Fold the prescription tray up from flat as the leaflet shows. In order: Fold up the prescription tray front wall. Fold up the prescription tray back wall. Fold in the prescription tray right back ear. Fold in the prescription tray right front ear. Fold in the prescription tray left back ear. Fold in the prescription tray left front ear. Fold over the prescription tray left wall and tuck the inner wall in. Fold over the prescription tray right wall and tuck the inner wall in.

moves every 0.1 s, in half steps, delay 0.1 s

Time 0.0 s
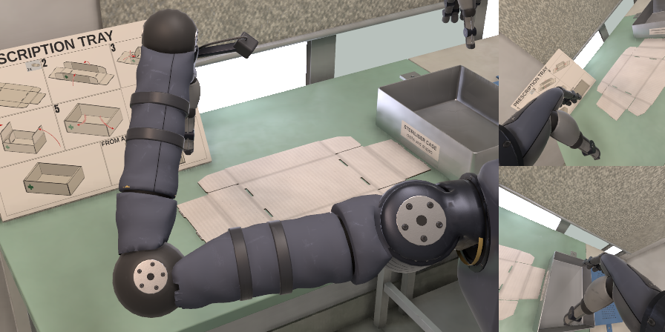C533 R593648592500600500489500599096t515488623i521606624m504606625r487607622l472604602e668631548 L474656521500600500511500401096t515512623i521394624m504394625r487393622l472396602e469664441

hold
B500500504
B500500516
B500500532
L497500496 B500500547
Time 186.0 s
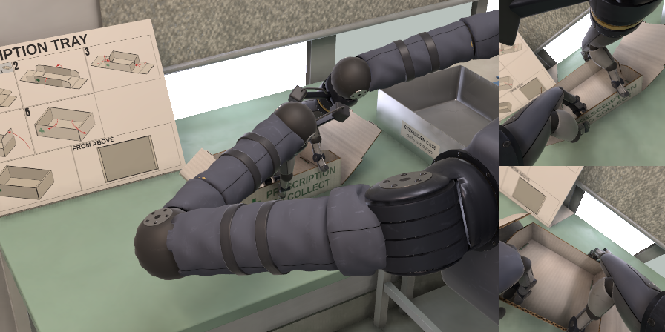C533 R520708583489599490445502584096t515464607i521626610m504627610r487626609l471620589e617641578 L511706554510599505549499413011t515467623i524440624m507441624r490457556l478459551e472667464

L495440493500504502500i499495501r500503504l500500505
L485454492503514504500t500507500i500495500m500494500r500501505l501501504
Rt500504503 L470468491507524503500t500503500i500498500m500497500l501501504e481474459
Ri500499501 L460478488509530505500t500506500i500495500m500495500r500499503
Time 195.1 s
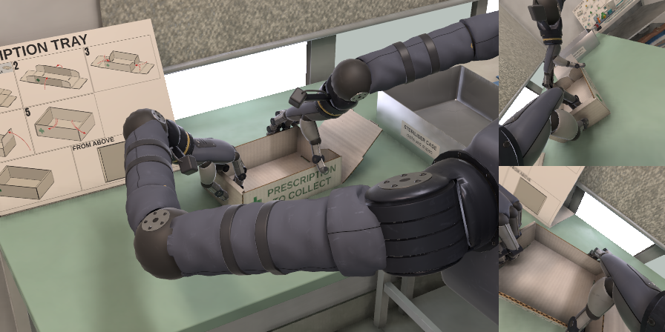C533 R520708582489599491445501584096t516464607i521627609m504627610r488626609l471620590e617641578 L487711555520597513418524448003t516459622i522441624m508441624r490456557l478458551e472669463

L492504499504496489500
Ri500498501 L494504499
Rt499503502 Lt504471484m496518489
Rt499502501r500498501
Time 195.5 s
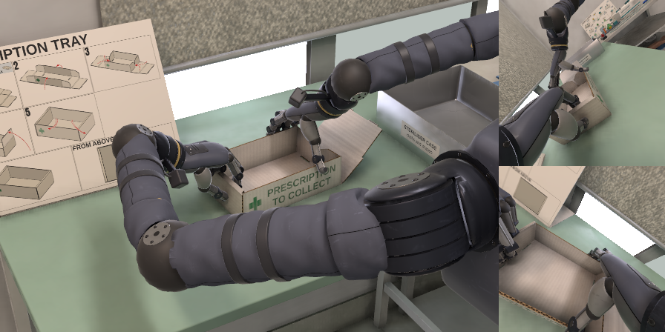C533 R520708582489599491445502583096t516464607i522627609m504627610r488626609l471620590e617641578 L487711555527594519420533450003t516458621i522441625m510441624r490456558l478458551e472672462

R501502504t500501500i500499500r500499500 L498504502
R501494504t500499499i500501499m500501499r500501499l500501499 L503504504499498494500
R501492504t500498499i499503498r500502498l499502498 L503506504m495518488
Rt500499499 L503506504501498494500
Rt500499499i500501499l500501499 L502508502
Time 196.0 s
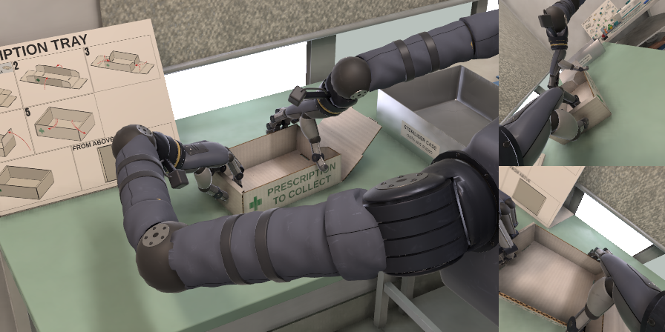C533 R520707583489599492445501584096t516463606i521629608m504628609r488628607l470621588e617641578 L487711556528594519421534450003t516459622i522441624m510441624r490456557l478458551e472672462

L502508502499500492500
Rt499500500 Li498517492m495519487
hold
hold
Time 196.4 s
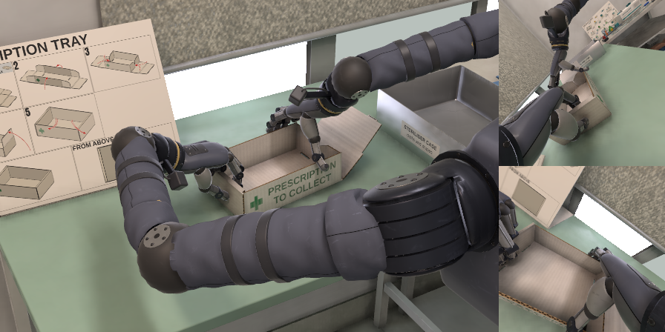C533 R520707583489599492446501584096t515462606i522629607m504629609r488629606l470622588e617641578 L488711556530593520421536450003t516459622i522441624m506441624r490456557l478458551e473673462

Rr499499501 L500514502499498496500
L500520502t504471484m501518488e502504500
L500526500499498496500e503506504
L500534502e507510503
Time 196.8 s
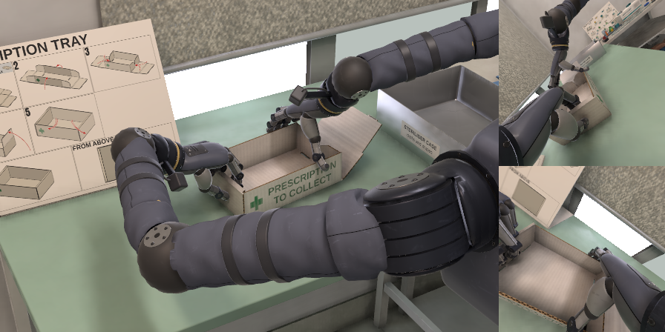C533 R520707583489599492446500584096t515462606i522629607m504629609r488629606l470622588e617641578 L488711556530593521421537451003t516459622i523441624m505441624r490456557l478458551e473672462

L500540502t504468481m499514492
Rt499500499 L500544502494498499500
Rr500498502 L502544502490498502500
L503544504487498506500
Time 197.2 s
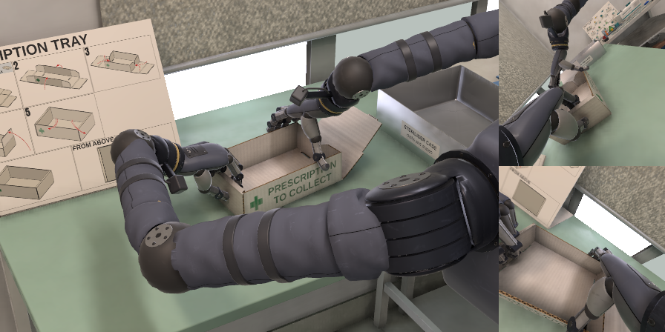C533 R520707582488599492445500584096t515463605i522630607m504629608r488630606l470622588e617641578 L487711556529593522421537451002t517458621i523440625m504440624r490456558l478458551e473672462

Rt501500500m500499500r500497502 L505544503485498509500
Ri499500501 L505544503483498509500
L505544503483498509500
L505544503483498509500
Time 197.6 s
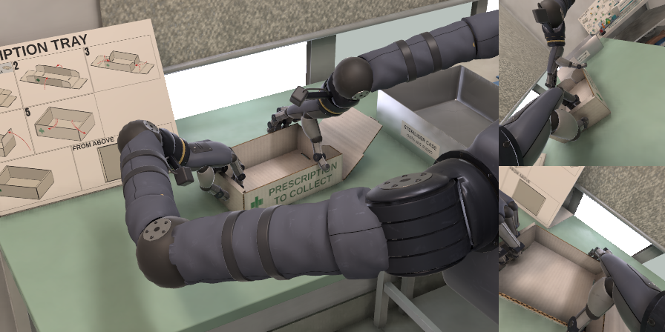C533 R520707582489599492446500584096t515463605i521630607m504629608r487629607l470622588e617641578 L488711556522596518419528449002t517457621i523440625m504440624r490456557l478458551e472670462

Ri500499500r501497501 L503546504483500509500
L503546504485500509500
L502546502
hold
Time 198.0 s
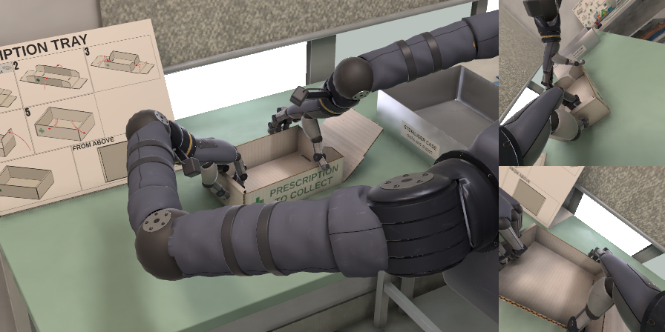C533 R520707582489599492446500584096t516463605i521629607m504629608r487628607l470622588e617641578 L488711556514598513417519448003t517458621i523440625m504440624r490457555l478458551e472668464

hold
Lt503475487i498514494m501512494
Lt502479490i498512495m501510495
Rm501499501 Lt501482492i499510496m501509496
Rr501498501 Lt501484493i499509496m501508496
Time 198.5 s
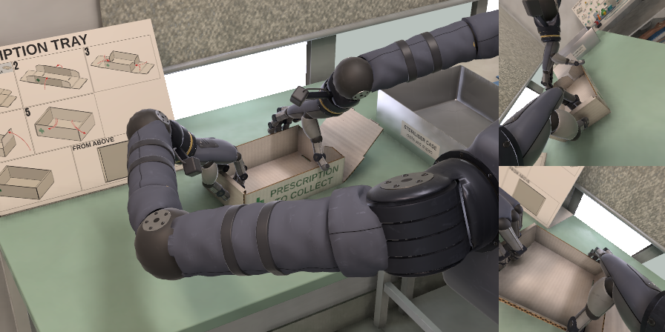C533 R521707582488599492446500584096t516463605i521629607m504629608r487628607l470622588e617641578 L488711556514598513417519447003t517458621i523440624m505440624r490457555l478458551e472668464

L502546500490500500500t501485494i499508497m500507497
Rm500498501 Lt500486494m500506497
Rr501498501 Lt500487495i499507498
L502546500t500488496m500505498
Rm500499500
Li499506498
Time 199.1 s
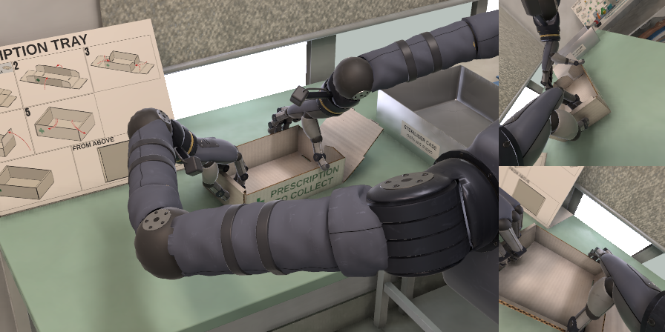C533 R521707583488599492446500584096t516463605i521629607m504629609r488628607l470622588e617641578 L488711556514598513417518447004t517459622i524440625m506440624r490457555l478458551e472668464

L502546500489500498500t500489496
L500546500487500496500
L500548500485500494500
L500548502483500495500
R495504505 L500550502483500493500
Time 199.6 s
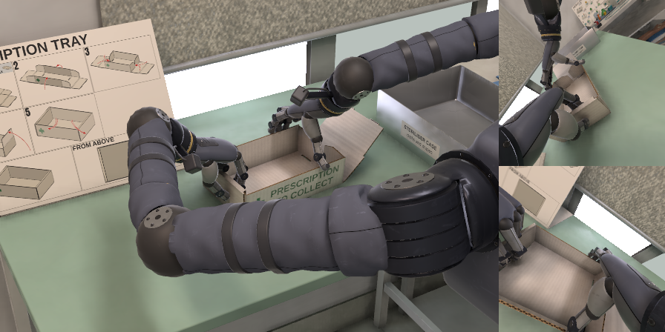C533 R521707582488599492446500584096t516463605i521629607m504629609r488628607l470622588e617641578 L488711556515598510417518447004t517459622i524440625m506440624r490457554l478458551e472668465

L498550502483500493500m500504498
L498552502481500493500
L498552502480498491500
Rr501498502 L496554503480498491500
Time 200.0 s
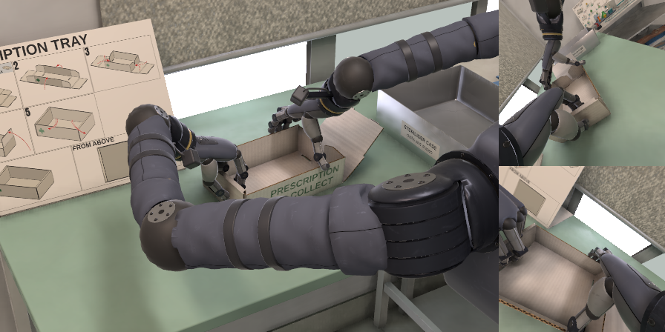C533 R521707582488599492446500584096t516463605i521629607m504629608r488628607l470622588e617641578 L488711556517598506417518447005t516461622i523441624m506441623r490457554l478458551e473667467

hold
Rr501498502 L496554501
L496554501
hold
hold
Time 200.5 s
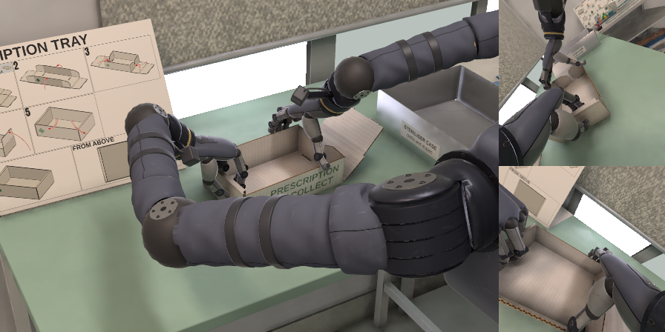C533 R521707582488599492446500584096t516463605i521629607m505629608r488629607l470622588e617641578 L488711556518598505417518446005t516461623i523441624m506441623r490457554l478458551e473667469

R493506507m499498501 L498548500491496493500
R491508510r500497501 L500540498495494493500
R489508510 L499534496499496492500
R491506510 L499526496501498492500
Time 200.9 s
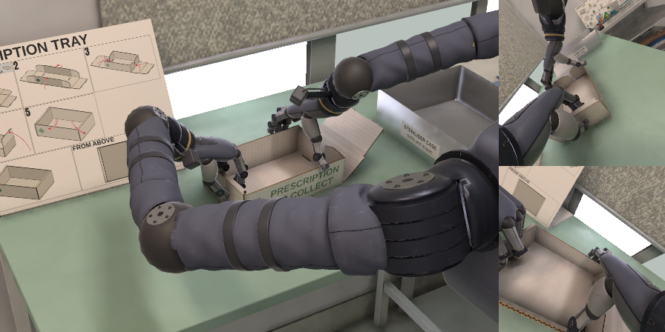C533 R520707583488599492446500584096t516463605i521629607m504628609r488627608l470622588e617641578 L488711556519598508419520445005t516461623i523441624m506441623r490457555l478458551e473668467

R495506509t500500501m501501500r499501499 L501520496503498491500
R495506509r499502499 L501512496505498493500
Rt500500501 L502510498505500495500
Rt499500501 L502508498505500495500
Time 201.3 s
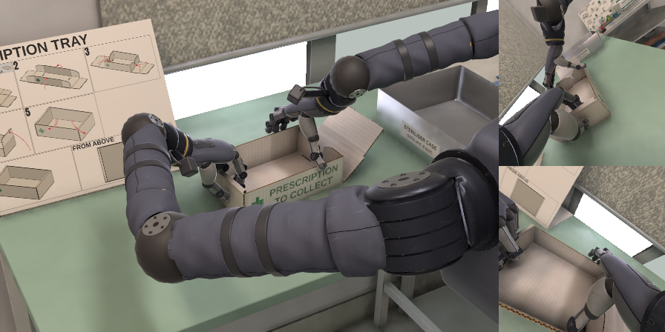C533 R519707584489599492446501584096t516462605i521629607m504628609r488628607l470622588e617641578 L488711556521597513420525446005t516460622i523441624m506440624r490457556l478458551e472669463

Rt498500501
Rm500500499
Rt501500500 L502514500m499505498
Rt500501500 L502520500498500498500
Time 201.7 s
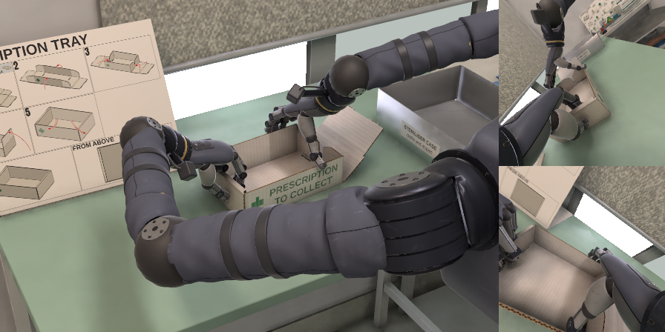C533 R519707584489599491445501584096t515462606i521629607m505628609r487628607l470622588e617641578 L488711556522596515420527446005t516460622i523440624m506440624r490457556l478458551e472670462

Rt502500499 L502528500494500499500
Rt500501499 L502534502490500502500e504500512
Rt497501500 L502538502486500502500
Rt497501500 L502542502484500503500
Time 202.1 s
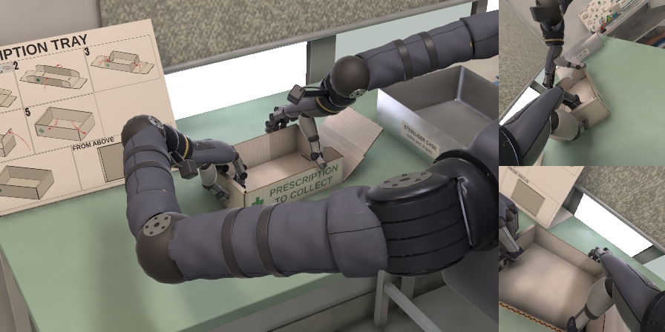C533 R519707584489599492445501584096t515463605i521629607m505629608r487629607l470622588e617641578 L488711556521597513420524446005t516460622i523440624m505440624r490457556l478458551e472669463

Rt499500499m500500501r501500500 L502544502484500503500
Rt501500499 L500544502484500503500
Rt501499499r501499500
L500544500488500498500
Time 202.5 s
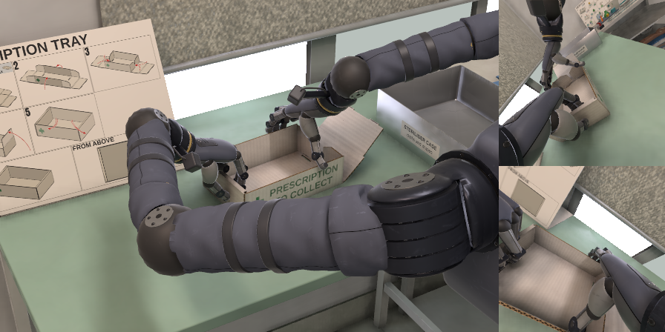C533 R519707583488599492446500584096t514463605i521629607m504629609r488629607l470622588e617641578 L488711556517598508419519445005t515460622i523440624m505440624r490457555l478458551e472667465

hold
Rt501499498 L500544500489500496500
Rt501498498
Rr500499501 Lt501491497i499504498m500503498
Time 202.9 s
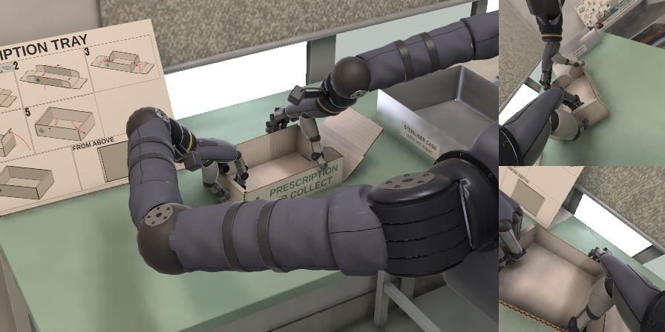C533 R520707584488599492446500584096t515463605i521629607m504629609r488629606l470622588e617641578 L488711556517598508418518445005t515460622i523440624m505440624r490457555l478458551e472667466

L500542502489500498500t500497499i500501499m500501499
Rt501498498 L502540502t500501500i500499500m500499500
R495506507 L502538502490500500500t500502500i500498500m500498500
Rt501497497 L500532500492500499500t500503500i500496500m500496500
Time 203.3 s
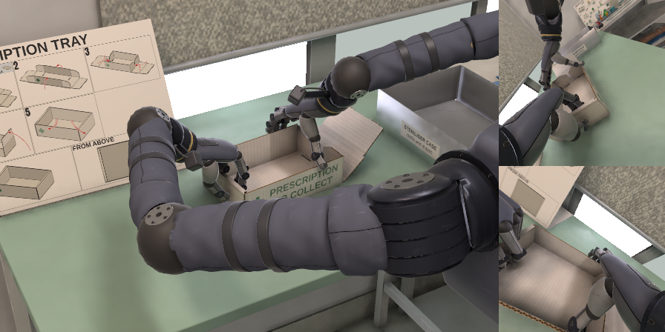C533 R520707584488599492446500584096t515463605i521629607m504629609r488628607l470622588e617641578 L488712556516598508418518445008t515462622i523439624m505439624r490457554l478458551e472667466

Rr499500500 L500528498492500501500t500503500i500495500m500495500r500500501
L500520498492500503500t500516501i500487501m500487501r500501504l500502504
Rr500501500 L500514498493500505500t500529501i500481501m500481501r500502510l500501503
R499500504t501496497 L500506498493500507500t500522501m501485501l501502506
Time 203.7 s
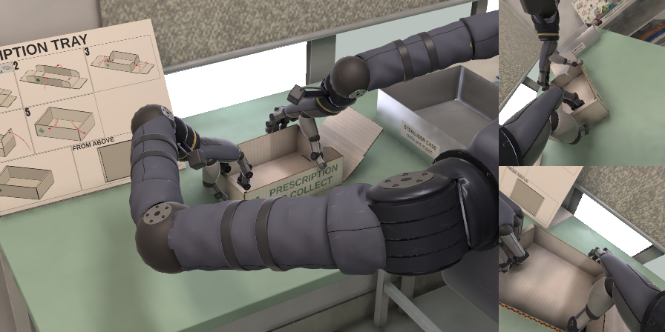C533 R519707584489599492446501584096t516462605i521629607m504629609r487628607l470622588e617641578 L489712556513599507418514445028t515472623i523429625m505429624r490458555l478460553e472667466

R500476502502498500500 L500498500495500507500r499501509
R506452501502496500500t500496496 L500492500497500507500r499500507l500500503
R524444498504488499500t499498499r500503497l499503496e532464507 L502486500497500505500r499500508l500500502
R544452495506480499500t498500501i500501500m500501500r500502497e550466510 L502484500r500500504
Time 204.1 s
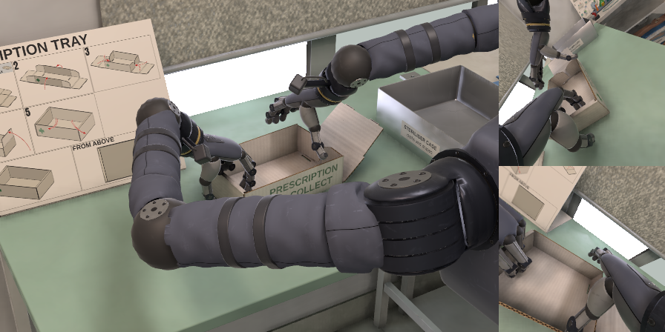C533 R520701584489599493443500583096t517462605i521629607m504629609r488629607l470622588e618638578 L488711556507600504417508445057t515489624i523417625m506418625r490460567l478461558e471665465

R562464494508472497500t498501501m500501499l499503496e569470511 L502488502498500502500t500500501r500500499
R572472494510468496500t499501501e581476509 Lr501500498l501500501
R574474496510466496500 Lr500500498
R576474493507464495500 L500502498r500500498
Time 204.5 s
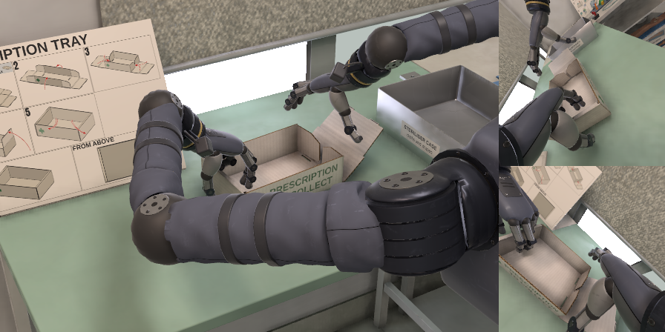C533 R534693583492600498427496569096t515463606i521630607m504630608r488631604l470623586e632632580 L489709556506600503417507445057t515490625i523417625m506418625r490460568l479461559e471664466

R576472493507464495500
R570474492510468496500
R544484495506480497500
hold
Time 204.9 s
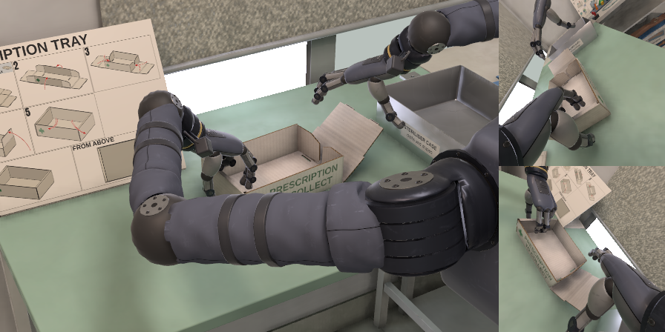C533 R549687582495600503413494548096t515463606i521630607m504630608r488631604l470623586e651629579 L489709556506600503417507445057t515490625i523417625m506418625r490460566l479461559e471664466

hold
hold
hold
hold
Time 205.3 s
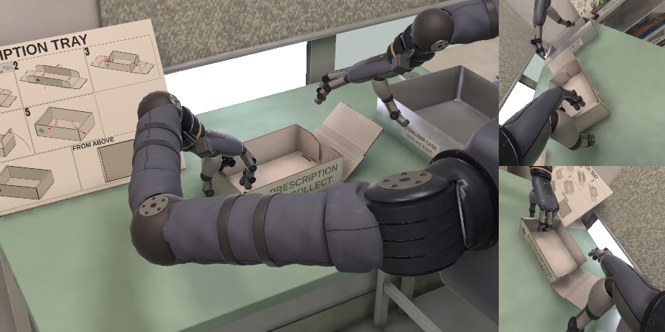C533 R549687582496600503412495547096t515463606i521630607m504630608r488631604l470623586e653629579 L488709556506600503417507445057t515490625i523417625m506418625r490460566l479461559e471664466

R504500499 L502498500
R504500499 L504498497
hold
hold
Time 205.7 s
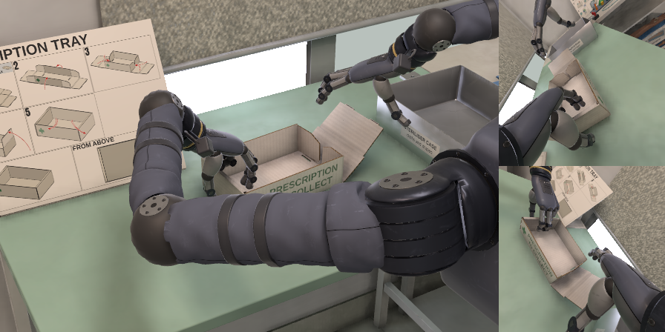C533 R550687582496600502412495548096t515463606i521630607m504630608r488631604l470623586e654629579 L489709556506600503417507445057t515490625i523417625m506418625r490460566l479461559e471664466

hold
Ri500499500
Rt500504504i501495505m500498502r499495503l499501498
Rt502511510i502487511m501491508r499467511l501487511
Rt502517514i502481515m501487512r500424495l505447518
Rt501519512i502481512m502484513r502420466l508423494
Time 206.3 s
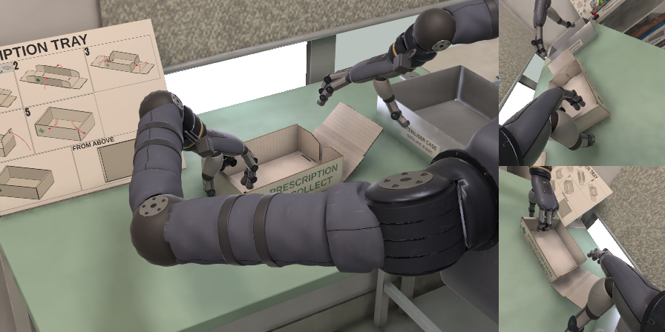C533 R550687582496600502412495548096t515468610i522625612m505627611r487621609l470620590e654629579 L489709556506600503417507445057t515490625i523417625m506418625r490460566l479461559e471664465

Rt499514507m501484510r503448455l507434463
Rl504470458
Rl501494478
Rr501500498
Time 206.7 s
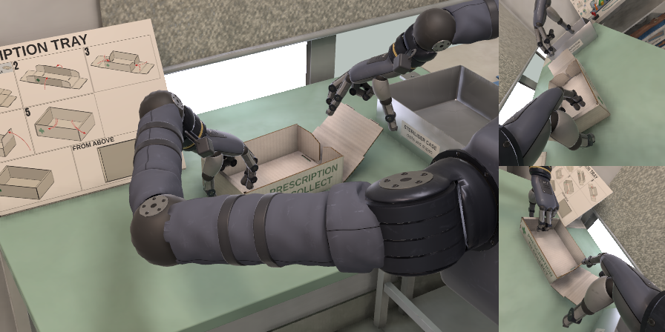C533 R550687582496600502412495548096t516487623i524607624m506608625r489541572l478539569e654629579 L489709556506600503417507445057t515490625i523417625m506418625r490460566l479461559e471664465

Rr501500498l501500498
Rr500500498l501500498e500516502
Rr500500498e507538505
Rr500500498l500500498e507550505
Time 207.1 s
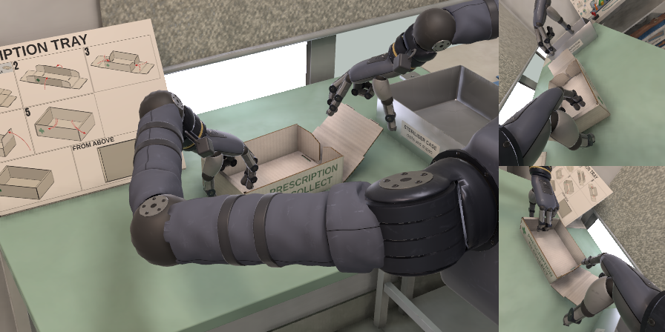C533 R550687582496600502412495548096t515487623i524606624m506606625r490540568l479539562e654630579 L489709556506600503417507445057t515490625i523417625m506418625r490460566l479461559e471664465

Rr500500498e505548503
hold
Rl500500499
hold
